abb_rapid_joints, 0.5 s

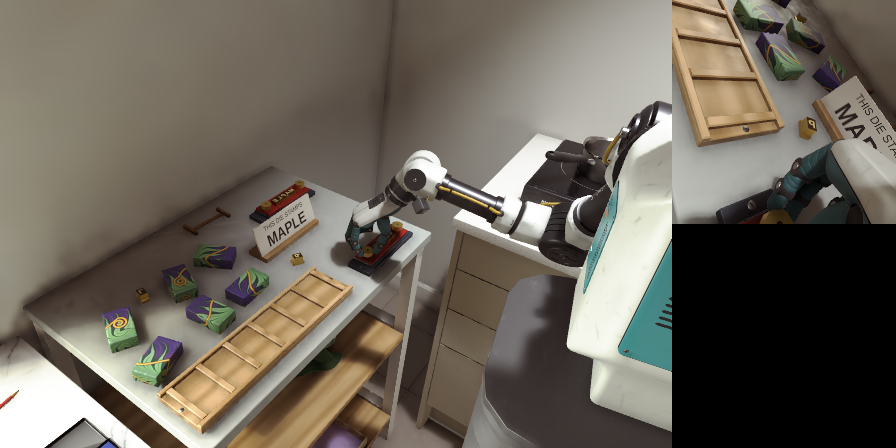R joints 7 32 97 49 -70 -26, 461 -354 906, -3 0 -100, 88 48 -2, 18, tips 15 31 124, 24 64 125, 6 65 125, -10 41 62, -21 40 56. Torso joints 462. Base. Camera 144 561 1654, 33 -75 -58, -90 -43 4
MoveAbsJ [6.7,32.3,96.9,48.6,-70.4,-25.6], vmax, fine, tool0;
g_MoveTo 18.5;
Set_thumb [15.3,30.6,123.6];
Set_index [23.7,63.5,124.9];
Set_middle [6.2,64.6,125.4];
Set_ring [-10.1,40.6,61.5];
Set_little [-20.9,39.8,55.7];
Set_torso [462.0];
Set_base [0.0,0.0,0.0];

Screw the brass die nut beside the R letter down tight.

MoveAbsJ [5.6,12.7,99.2,-7.7,-75.1,37.1], vmax, fine, tool0;
g_MoveTo 3.8;
Set_thumb [16.7,45.0,119.3];
Set_index [22.6,56.9,123.0];
Set_middle [5.6,54.5,121.3];
Set_ring [-9.9,41.7,56.6];
Set_little [-20.9,40.0,52.6];
Set_base [0.0,-0.1,0.0];
